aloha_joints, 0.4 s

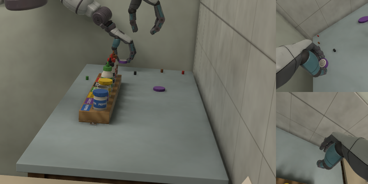R joints 120 23 -81 98 60 -88 71, 779 68 336, 0 0 -100, 100 3 0, 46, tips 21 24 153, 34 91 154, 9 91 154. L joints 56 101 -60 102 67 -26 39, 560 720 66, 2 1 -100, -96 -28 -2, 40, tips 21 -27 153, 34 -88 155, 9 -88 155. Torso joints 455. Base. Camera 1040 -1432 554, -17 94 -29, 98 20 7
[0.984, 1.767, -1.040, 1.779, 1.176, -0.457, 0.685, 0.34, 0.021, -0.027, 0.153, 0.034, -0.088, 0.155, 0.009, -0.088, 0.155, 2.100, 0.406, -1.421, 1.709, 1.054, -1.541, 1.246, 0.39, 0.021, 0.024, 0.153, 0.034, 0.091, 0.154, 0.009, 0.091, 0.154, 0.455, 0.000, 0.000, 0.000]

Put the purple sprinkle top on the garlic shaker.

[1.011, 1.848, -0.910, 1.884, 1.341, -0.596, 0.577, 0.22, 0.022, -0.038, 0.151, 0.033, -0.083, 0.154, 0.009, -0.083, 0.153, 2.100, 0.406, -1.421, 1.709, 1.054, -1.541, 1.246, 0.39, 0.021, 0.024, 0.153, 0.034, 0.091, 0.154, 0.009, 0.091, 0.154, 0.455, 0.000, 0.000, 0.000]
